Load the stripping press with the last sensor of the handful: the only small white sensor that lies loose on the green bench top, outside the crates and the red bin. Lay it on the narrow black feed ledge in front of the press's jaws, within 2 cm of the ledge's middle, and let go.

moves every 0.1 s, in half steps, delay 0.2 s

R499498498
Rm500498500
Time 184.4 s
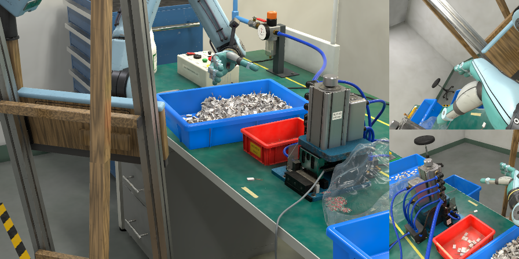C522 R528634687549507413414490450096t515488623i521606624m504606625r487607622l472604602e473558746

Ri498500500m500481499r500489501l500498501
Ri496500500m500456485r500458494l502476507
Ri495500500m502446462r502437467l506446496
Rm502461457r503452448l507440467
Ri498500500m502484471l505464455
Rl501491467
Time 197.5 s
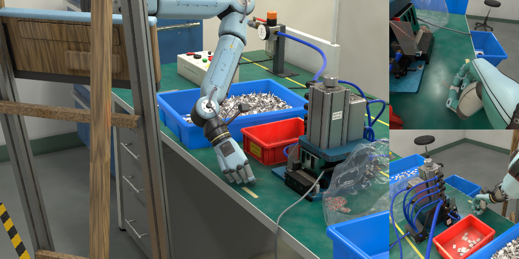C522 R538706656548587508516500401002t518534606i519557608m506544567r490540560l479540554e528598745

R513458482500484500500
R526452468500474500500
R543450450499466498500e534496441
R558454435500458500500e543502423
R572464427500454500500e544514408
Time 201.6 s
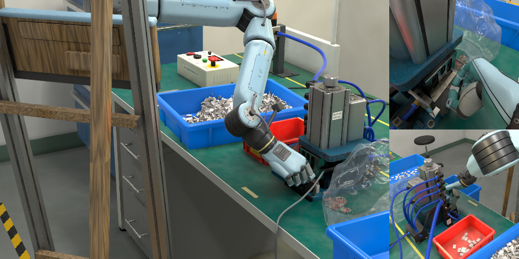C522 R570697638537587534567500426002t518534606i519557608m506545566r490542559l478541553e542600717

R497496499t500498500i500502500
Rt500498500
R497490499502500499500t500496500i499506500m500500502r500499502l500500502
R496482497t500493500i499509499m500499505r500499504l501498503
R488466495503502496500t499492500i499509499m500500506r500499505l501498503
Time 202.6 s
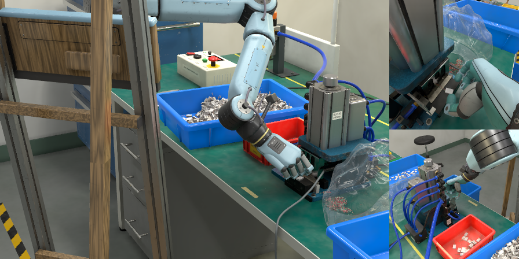C522 R567690637540585535567500426018t517524606i517569607m506544573r490540565l479539557e543596714

R428462464
R442472472503500496500
R463484481
hold
hold
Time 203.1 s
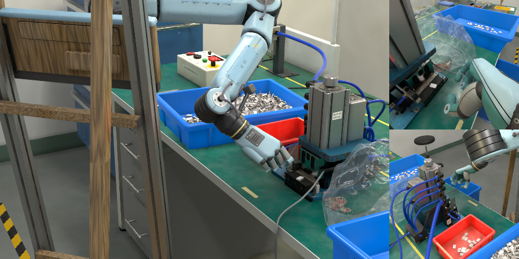C522 R552680629543582538567500425017t517524606i517569607m506544574r490540566l479539559e545595705

hold
hold
hold
hold
hold
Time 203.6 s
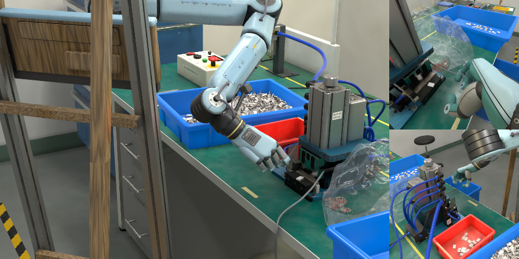C522 R550679628543582538567500425017t517524606i517569607m506544574r490540566l479539559e545595703

hold
hold
hold
hold
hold
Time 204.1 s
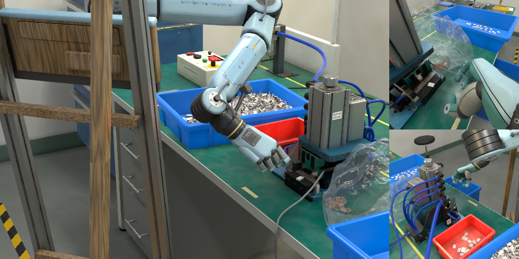C522 R550679628543582538567500425017t517524606i517569607m506544574r490540566l479539559e545595703

done
